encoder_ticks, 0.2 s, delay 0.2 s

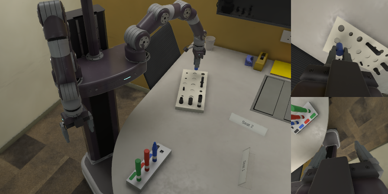R joints 15 4 27 118 0 30 -15, 341 -262 319, 0 0 -100, 0 -100 0, 94. L joints 96 60 25 61 0 33 -33, 5 668 111, -1 1 -100, 89 -46 -1, 24. Torso joints 809. Base. Camera 1148 -443 1184, -64 40 -65, 54 84 -1
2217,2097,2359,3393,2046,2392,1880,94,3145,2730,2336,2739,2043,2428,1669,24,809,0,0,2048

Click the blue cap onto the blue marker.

2216,2096,2359,3393,2047,2392,1881,94,3045,2568,2398,2890,2046,2385,1693,0,809,0,0,2048
